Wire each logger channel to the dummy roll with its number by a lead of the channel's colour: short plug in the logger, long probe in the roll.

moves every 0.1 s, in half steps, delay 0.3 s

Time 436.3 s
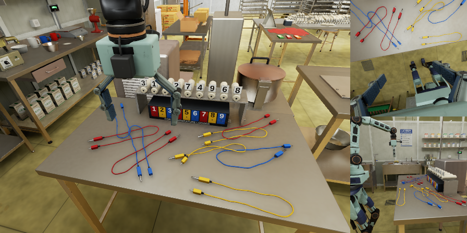C537 R477561332500600500599500485138e490476247

hold
B502502500
B507506500
B513511500
B520517500
B527523500
B532528500
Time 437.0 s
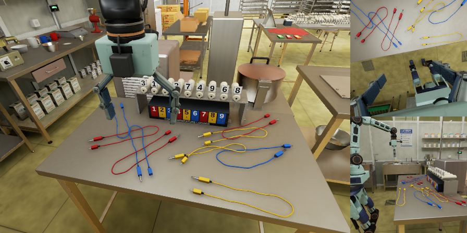C537 R475561335499600500599501485138e488476250

B536531500
B539533500
B540535500
B541535500
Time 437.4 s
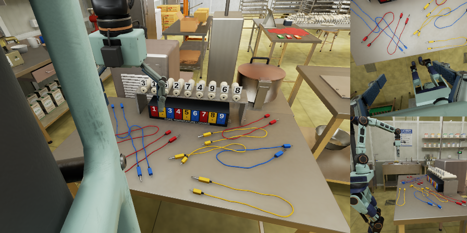C537 R466561350499600500599501485138e479476265

B541535500
B539534500
B537532500
B533529500
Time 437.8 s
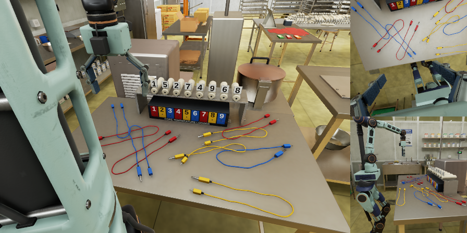C537 R455561367500600500599500485138e470476280

B528524500
B523520500
B516514500
B509508500
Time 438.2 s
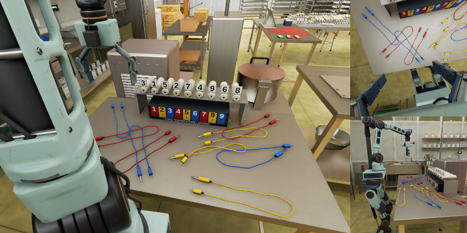C537 R444561385500600500599500485138e458476298

hold
hold
hold
hold
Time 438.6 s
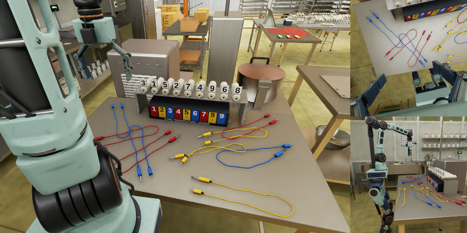C537 R440561392500600500599500485138e453476307

hold
R508514506502504499495
R520530510504510499481
R535552518508516497500
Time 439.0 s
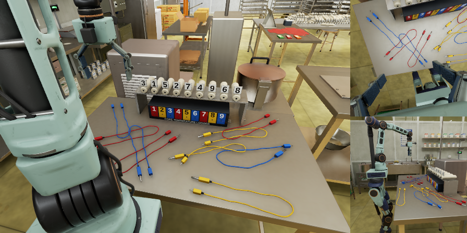C537 R440561391500600500599500485138e453476306

R546568525511520496475
R554580531511524496500
R559586533513528496475
R559592533513528496500
